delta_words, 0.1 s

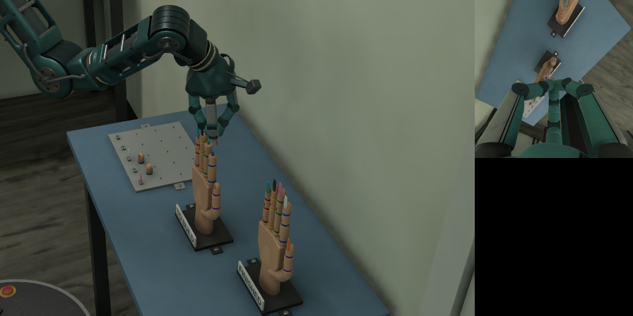R -7 788 1185, 8 100 -2, -87 6 -50, 0, tips 0 -8 151, 6 3 150, -5 3 151. Base. Camera 1088, 3 58 81, 100 -5 0

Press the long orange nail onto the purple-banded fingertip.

R right 2 down 15 near 3 tipaway 2 cw 6 tipleft 5 open 60t500539464i460475450m541473446 B500500500
